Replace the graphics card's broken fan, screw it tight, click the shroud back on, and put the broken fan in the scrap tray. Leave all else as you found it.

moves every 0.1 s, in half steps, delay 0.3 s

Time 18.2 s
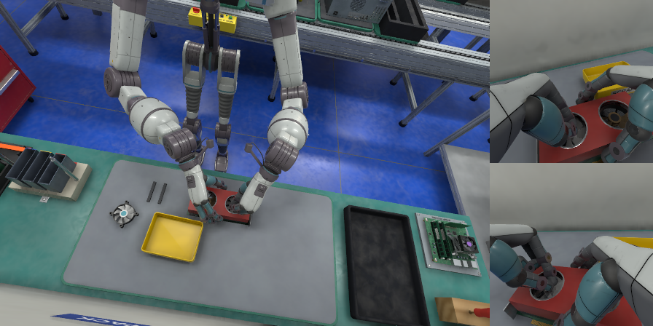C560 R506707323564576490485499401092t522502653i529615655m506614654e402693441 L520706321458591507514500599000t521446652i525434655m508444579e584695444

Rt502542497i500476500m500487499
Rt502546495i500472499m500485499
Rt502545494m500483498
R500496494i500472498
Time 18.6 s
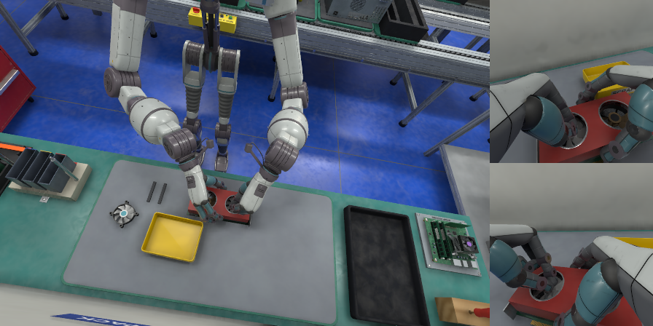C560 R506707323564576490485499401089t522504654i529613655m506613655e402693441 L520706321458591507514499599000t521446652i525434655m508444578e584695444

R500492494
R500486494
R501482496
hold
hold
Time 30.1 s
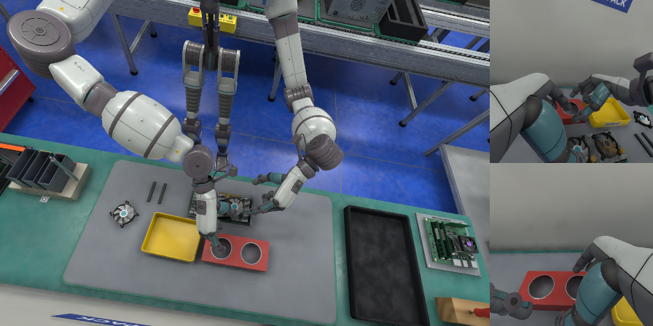C560 R511693298551585483459507409052t521510653i521612655m508554593e399605381 L534679319430571510514500599059t519496652i524387656m509446592e587692440

R476496547515534516500t500508500i500489500e526480490 Lt501498501
R476500547515534516500t500508500i500489500e529488492 Li499501499
R476500547518534518500t500508500i501489500e531490491 Li500501499
R474500547518534518500t500508500i501489500e531494493
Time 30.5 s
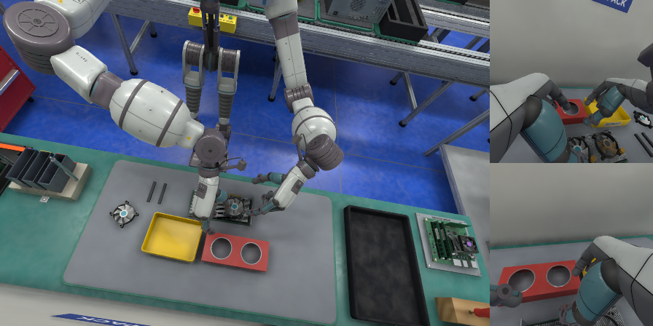C560 R505692307537591483438511422034t521523653i521601655m508554593e403600379 L534680319430571510514499599059t521496653i522388656m509445593e588692441

R474506547518534518500t500508500i501489500e529502493 L496512501i500501500
R476508547517534516500t500504500i501491500e529504493 L492526500t501499500
R474512547517534516500t501510498i501489498m500500498 L488544503
R474510547516534518500t500499500i500499500m500501500 L486552502
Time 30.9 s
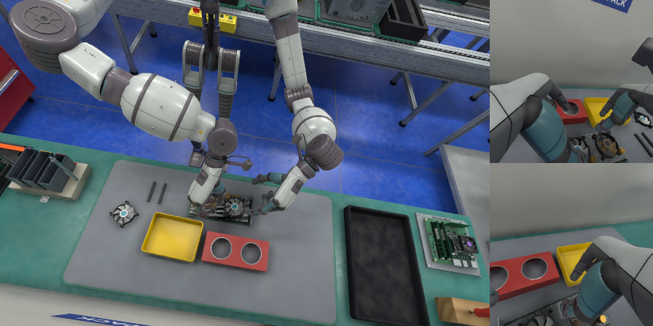C560 R499692317523596485420510441018t521532653i522588655m508554593e408599378 L534680319430571510514499599057t521495653i522389655m509445593e587692441

R476508547516532518500t500501500i500499500 L484554503500500500500
R477510544517530516500t500505499i501493499m500500499e530502495 L484558503
R479510535514526513500t500498501i500502501m500500501e524496497 L486554502
R486506525511520509500t500500501i500500501e518500497 L488542501
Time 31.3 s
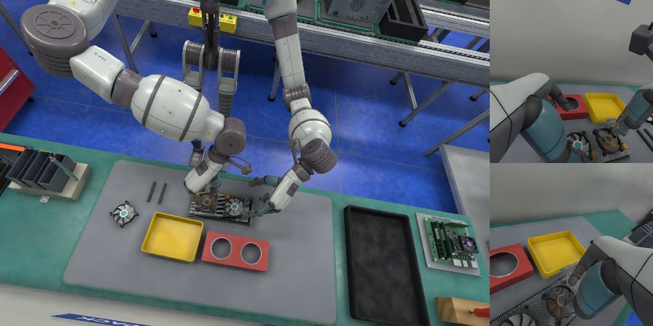C560 R492694328508599492406504465010t521537653i523580654m508555593e413601377 L531690320430571511514499599056t522494653i522390655m509445593e585695444

R492504517508512506500t501511497i502490497m500500499e510506499 L492526502
R496504507t500499500i499500500m500500499
Rt500498500i500502500m500499500
Rt499493502m500500501
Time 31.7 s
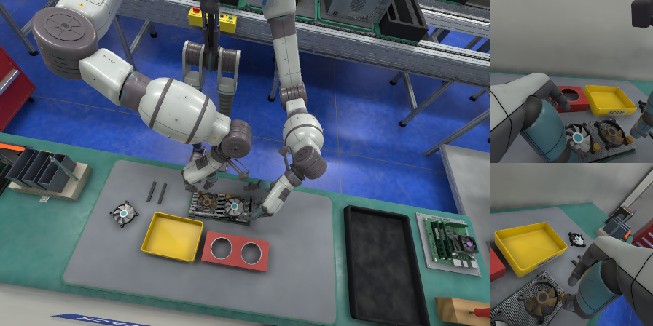C560 R488695333501600498402501479009t521538653i523579655m508555593e416602376 L529699320430571511514499599056t522494653i522390655m509445593e582697447

R501504502500500500500i500503501 L500502500
hold
R500500500
hold
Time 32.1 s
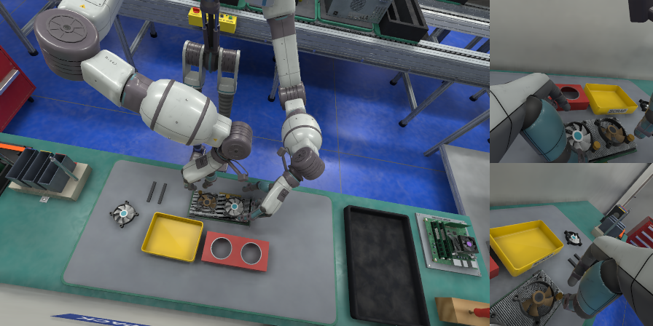C560 R488696334500600500402500480008t521538653i524578655m508554593e416602376 L528699320430571511514499599056t522494653i522390655m509445593e582697447

L501498502
hold
hold
hold
R499512498 L489510499
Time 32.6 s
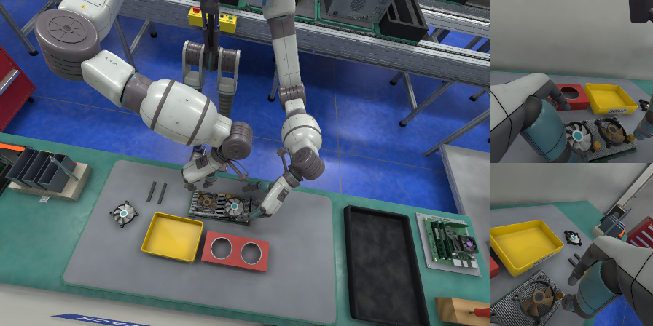C560 R488696334500600499402500480009t521537653i524579655m508554593e416602376 L528699320430571511514499599056t522494653i522390655m509445593e582697447

R499524498500498500500 L477522500500498500500
R499536498 L470536503
R501538496500498500500 L471540502500496500500
R501534498 L480540502e475512514
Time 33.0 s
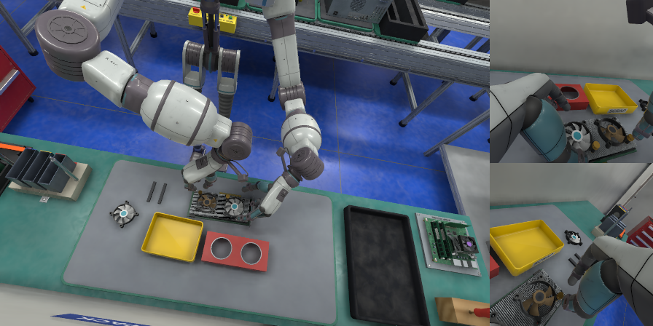C560 R488698334500600499402500479009t521537653i524579655m508554593e417603376 L526701320430571511514499599056t522494653i522390655m509445593e581698448

R502528499 L492534500
R500514500 L500518500
hold
R500500500
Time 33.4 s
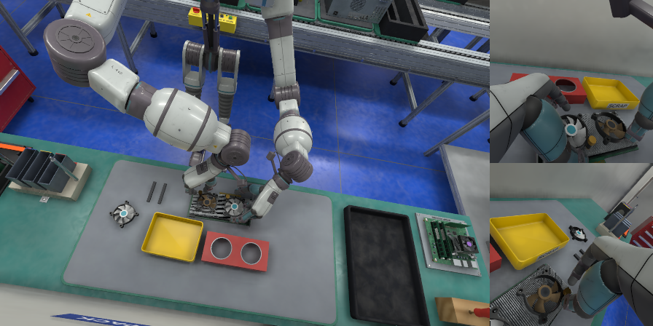C560 R488705333500600500402500478009t521537653i524579655m508554593e418607377 L522709320430571509512499599056t522494653i522390655m509445593e576700450

L500500500
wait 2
L500500500
hold
L501502502
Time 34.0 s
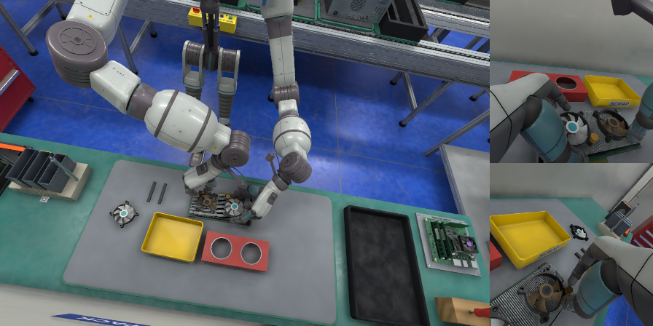C560 R488706333500600499402500478009t521537653i524579655m508554593e418608377 L522710320430571509512499599056t522494653i522390655m509445593e576700451

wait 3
Rt500505500i500496500 Lt500495501i500502500
Rt500506500i500494500 Lt500494501i500504500
Rt500506500i500494500 Lt500494500
R500498500t500505500i501494500 Li500504500
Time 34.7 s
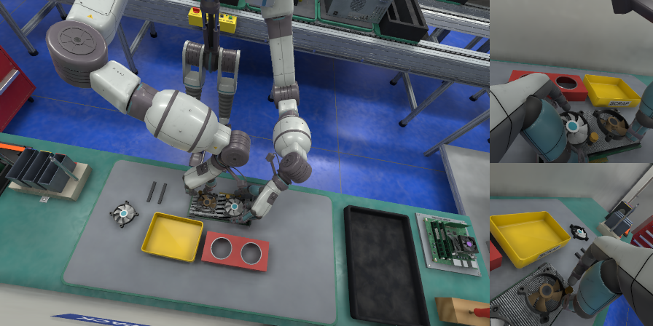C560 R488706333500600499402500478008t521538653i524578655m508554593e418608377 L522710321430571509512499599055t522493653i522390655m509445593e576700451

Rt500501499i500497499 Lt500498500i500504500
Rt500506498i501493498m500500499 Lt500496500i500504500
Rt501511496i502489496m500499496 Li500504500
Rt501514496i502487495 Lt500496500i500499500
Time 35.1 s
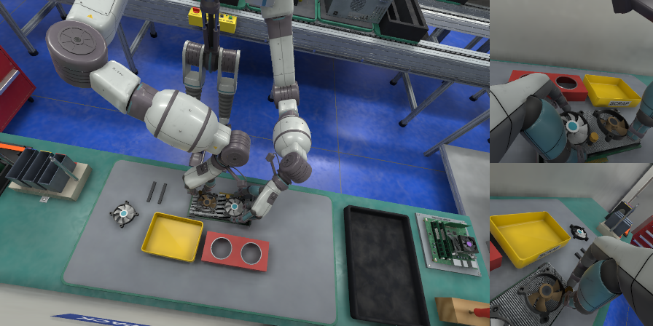C560 R488705333500600499402500478001t521542654i524574656m508554593e418608377 L522710321430571509512499599046t522487653i522395655m509445593e576700451

Rm500500496 L500500500t500499500i500502500
Ri502487496m500500496 Lt500494500i500507500m500500497
Rt502513496m500500496 Lt500489499i501513499m500501496
Rm500500496 Lt500488499
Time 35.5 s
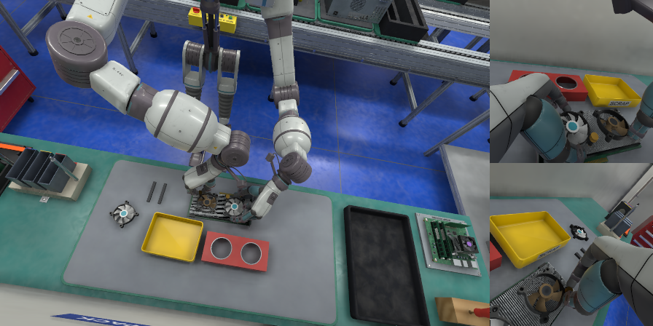C560 R488706333500600499402500478000t521544653i524572655m509554588e418608377 L522710321430571509512499599044t522485653i522396655m509445593e576700451

Lt500486499i501513499m500500496
R500500500m500500496 Lt501486499i501513499m500500496
Lm500500496
Rm500500496 L500502500m500500496
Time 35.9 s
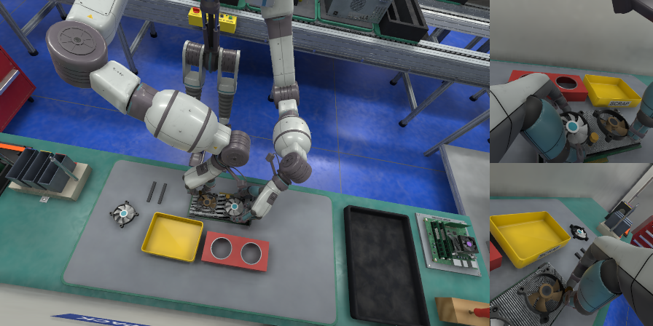C560 R488706333500600499402500478000t521544653i524572655m509554584e418608377 L522710321430571509512499599042t521484653i521398655m509446588e576700451

L500506500
Rm500501498 L500512500m500500496
R500500500500482500500e493484498 L500518500
R500500500500452500500 L498526501t499486498m500499497
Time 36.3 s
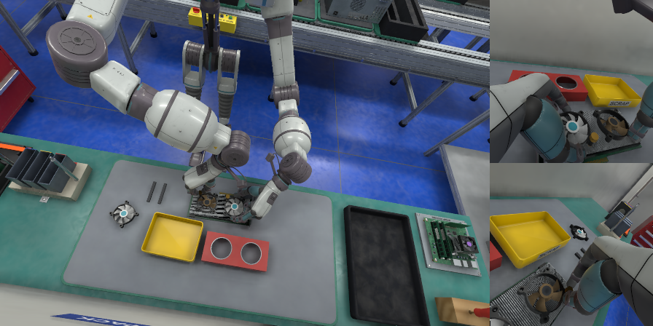C560 R488706333500600499402500478000t521544653i524572655m509554580e418608377 L522710321430571509512499599042t522484653i521399655m509446583e576700451

R499500498500428500500e460454499 L498532501
R499502498500418500500e443468506 L496538501
R499500498500418500500e429486513 L496540501t497486499m500499499
R499500498500418500500e418502518 L494540502503500497500
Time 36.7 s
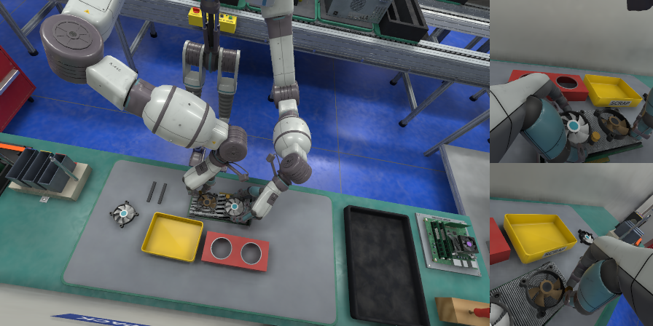C560 R488706334500600499413499452000t522544653i524573655m509555579e414603377 L523711320429570509512500599042t525485653i523399655m509445580e576700451

R501502496500436500500e427514519 L494538502
R501500496501466498500
R501500498501490498500
hold
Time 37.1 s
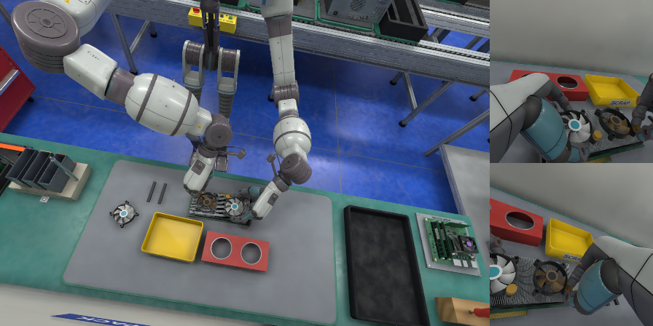C560 R488706334499600499453499412000t522545653i524573655m509555579e401602380 L523712320429570508513501599043t528485653i525399655m509444579e576700451

Rt500511497m500501499
R500504494
hold
hold
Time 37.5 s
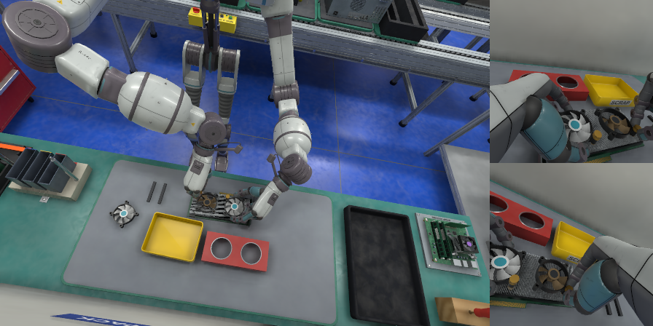C560 R488706334500600499454499411000t522545653i524574655m509555579e399603380 L523712320429570508513501599043t528485653i525399655m509444579e576700451

hold
R501500498500524500500t500507498i501491497
R501498498500546500500t500501500i500499500e534522494
R501500498502560499500t500499500i500501500
R502498499502560499500e542528494
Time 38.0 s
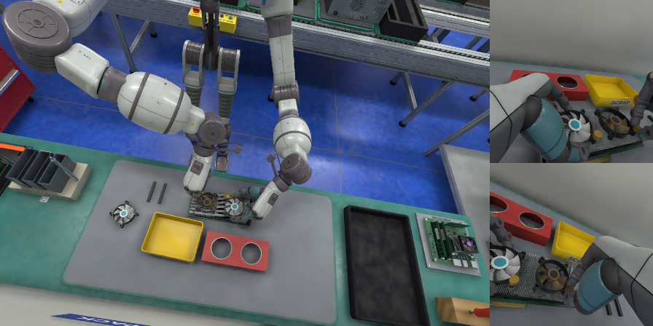C560 R488706334500600499453499412000t522545653i524573655m509556578e400604380 L523712320429570508513501599043t528485653i525399654m509444579e576700451

R503502516500540500500t500499500i500500499
R507500525t500498500i500500499
R524502503t500496500i500502499
R535500469
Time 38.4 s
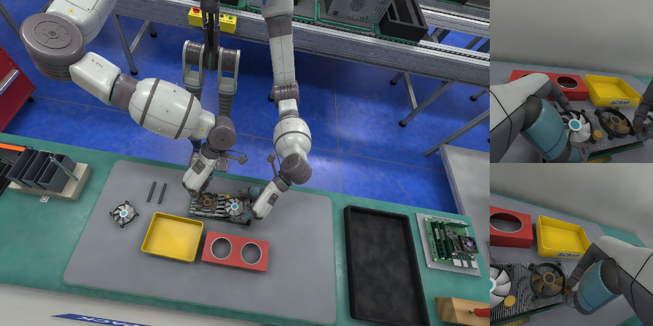C560 R488705335501600499422500438002t522544653i524577656m509556578e406609379 L523712320429570508513501599043t528485653i525399654m509444579e576700451

R512502449e521494494
R476502453i501492499e487486500
R449502488i501494499e459488508
R452502522m500498503e451494510
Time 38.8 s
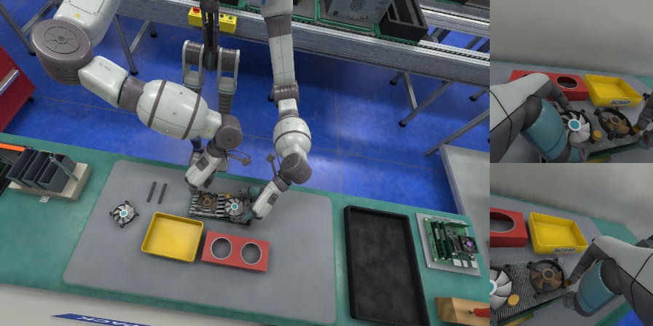C560 R491705333500600499421500439009t522540653i523583656m509556578e411610379 L523712320429570508513501599043t528485653i525399654m509444579e576700451

R488504539i500499500e481502506
R528506531t498506498i500501500m500500502e518510497
R556502500t500502499m500500505e547508490
R549504469t499500500i499500500e551506489
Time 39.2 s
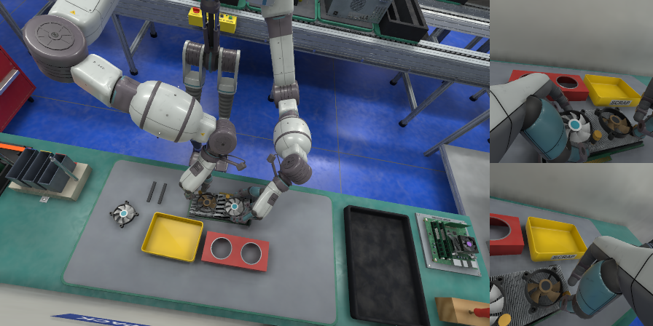C560 R484705334501600499421500439009t522536654i524578655m509555580e404609380 L523712320429570508513501599043t528485653i525399654m509444579e576700451

R511502451t500499501i501497500e519498494
R473504456502500499500i502490499m500500503e484494503
R448504486i501492498m500500503e455492509
R452502522i500497499e451494510
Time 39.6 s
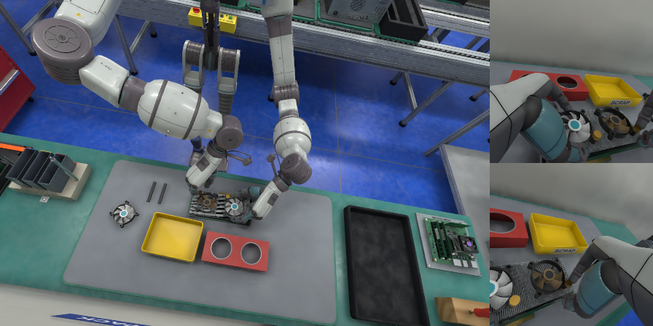C560 R491705333500600499421499439009t521539653i523583656m509554585e411610379 L523712320429570508513501599043t528485653i525399654m509444579e576700451

R488504539i499500500m500500503e478502504
R529506533t497506498m500500503e516508497
R556504500t499502499i500501500e547508490
R549504467m500500503e549506490
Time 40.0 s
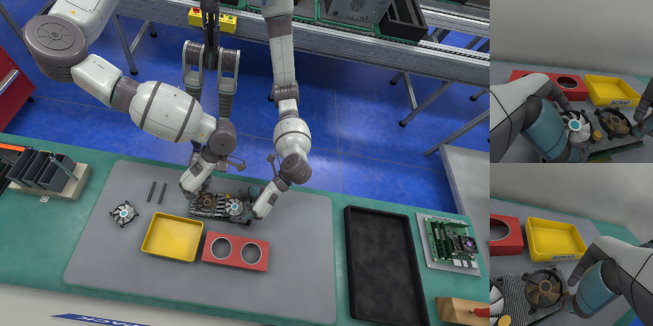C560 R484705334500600499421500439009t523536654i524576654m509554588e404609380 L523712320429570508513501599043t528485653i525399654m509444579e576700451

R511504451t500499500e517500495
R473504456i501490498e482494503
R447504489i501494499e455492509
R452504522i500499500e451494512
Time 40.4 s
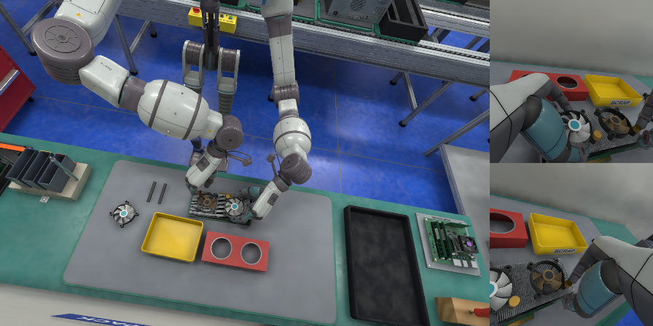C560 R492705333500600499421499439008t521539653i523581655m509554592e411610378 L523712320429570508513501599043t528485653i525399654m509444579e576700451

R489506541t498504499e481502506
R529506533t498506499e518508497
R557506502i500501500m500500501e547510488
R549506467t500501500e549506490
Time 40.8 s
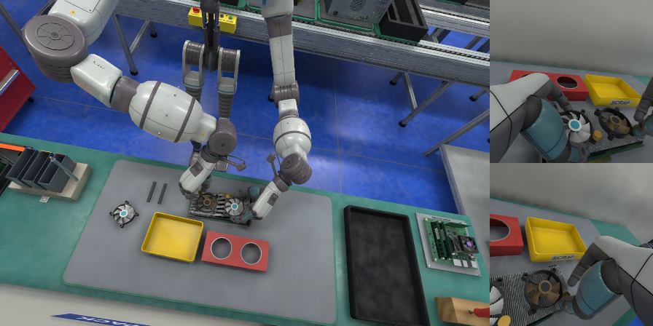C560 R484705334500600499421500439009t522536654i524576655m509554592e404609380 L523712320429570508513501599043t528485653i525399654m509444579e576700451

R512502449t500499500
R474502455t500499500i501490498
R447506490
R451504525i500499500
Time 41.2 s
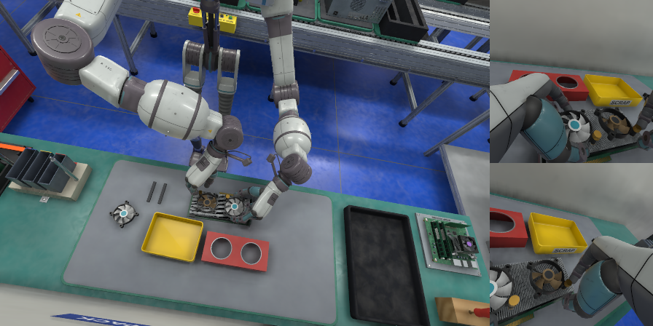C560 R491705334500600499421499439010t521539653i523585656m509554593e411610379 L523711320429570508513501599043t528485653i525399654m509444579e576700451

R488504539t498503500e480498504
R530504531t498506499e519502494
R558504500t500502500e549506488
R549504467e549506490
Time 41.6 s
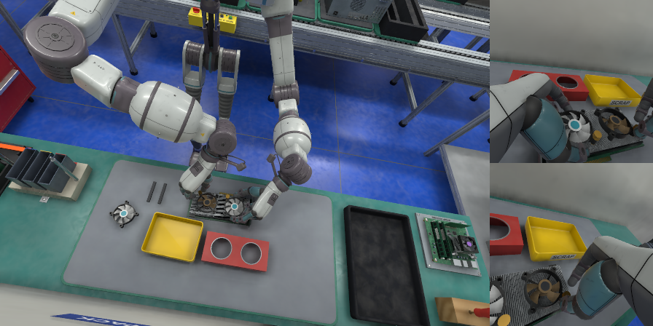C560 R484705335500600499421500439008t522537653i523577655m509554593e403609380 L523711320429570508513501599043t528485653i525399654m509444579e576700451

R510504449e520498496
R474504455i501490498e484492503
R447504490e455492509
R453504524i500499500e449494511
